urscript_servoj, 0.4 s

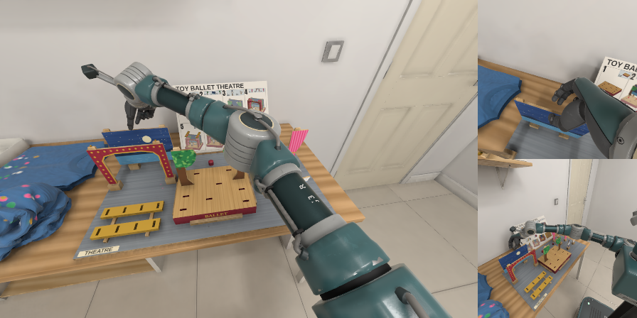R joints 97 -3 -80 43 66 -59 69, 760 167 211, 12 45 -88, 98 -17 4, 26, tips 15 26 124, 24 67 125, 7 67 125, -10 40 66, -22 39 59. Torso joints 548. Base. Head -17 40. Camera 136 -25 500, 73 -22 -64, -29 -96 0
servoj([1.6891, -0.0484, -1.4019, 0.7503, 1.1545, -1.0238, 1.1987])
rq_move(186)
set_thumb([0.015, 0.026, 0.124])
set_index([0.024, 0.067, 0.125])
set_middle([0.007, 0.067, 0.125])
set_ring([-0.010, 0.040, 0.066])
set_little([-0.022, 0.039, 0.059])
set_torso([0.548])
set_base([0.000, 0.000, 0.0000])
set_head([-0.2957, 0.6918])

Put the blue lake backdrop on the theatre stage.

servoj([1.6525, -0.0224, -1.4574, 0.8082, 1.1246, -0.9790, 1.2679])
rq_move(211)
set_thumb([0.015, 0.030, 0.124])
set_index([0.024, 0.062, 0.125])
set_middle([0.007, 0.062, 0.125])
set_head([-0.2944, 0.6921])
